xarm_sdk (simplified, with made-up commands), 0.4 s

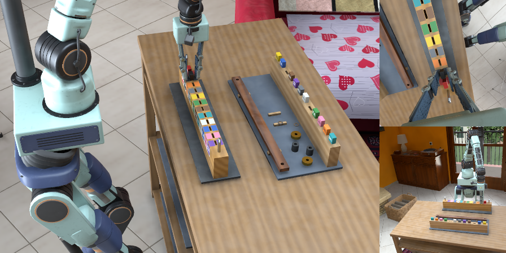R 398 175 111, 0 2 -100, -100 1 0, 26. Base. Camera 57 -1341 1169, 17 76 -63, 97 -23 -1
arm.set_servo_cartesian([397.5, 174.6, 111.2, 179.9, 1.4, -90.8])
arm.set_gripper_position(160)
base.move(0.0, 0.0, 0.0)

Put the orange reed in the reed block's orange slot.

arm.set_servo_cartesian([398.4, 174.0, 116.4, 180.0, 1.3, -90.8])
arm.set_gripper_position(185)
base.move(-0.1, 0.0, 0.0)
